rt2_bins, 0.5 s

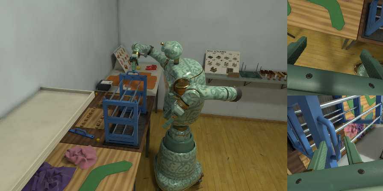R 396 -120 394, 17 71 -69, 15 67 73, 36. L 243 526 343, 63 0 -78, -18 -97 -15, 110. Base. Camera 443 1506 1004, -7 -89 -46, -100 7 2

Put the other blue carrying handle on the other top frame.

0 126 117 140 128 128 128 173 128 128 128 128 128 128 0 128 128 128
